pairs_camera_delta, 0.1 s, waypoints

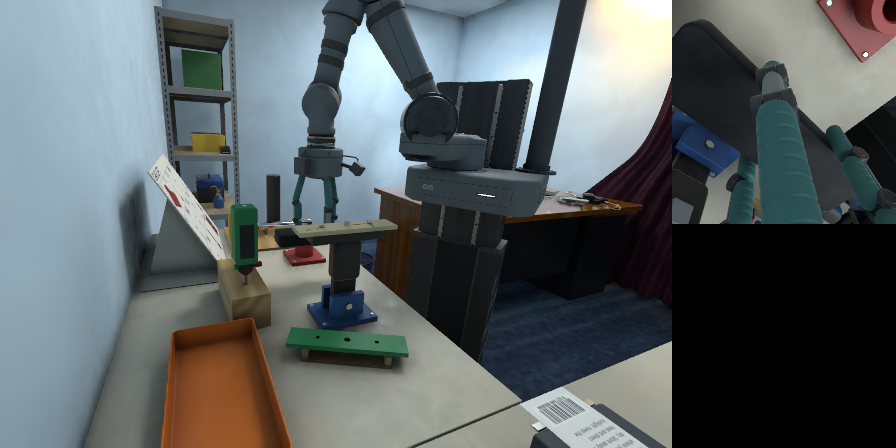R -41 21 779, -4 96 28, -39 -27 88, 81. Base. Camera 1169, 5 -96 -28

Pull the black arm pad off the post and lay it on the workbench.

position x=-4 y=+83 z=+35 rotation rx=+0.4 ry=-0.6 rz=+0.3 grip=-8 | base forward=+0 left=+0 turn_left=+0.0
